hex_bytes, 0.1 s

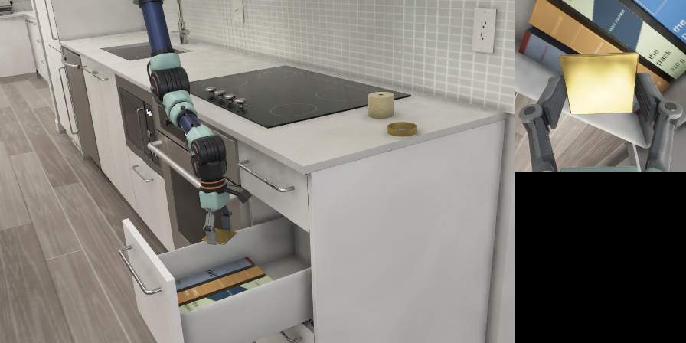R -148 664 1291, 2 100 -1, -44 0 -90, 69. Base. Camera 1347, -3 36 93, 100 7 0

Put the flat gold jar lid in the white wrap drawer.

7FC7FF8958008008006B2800800800
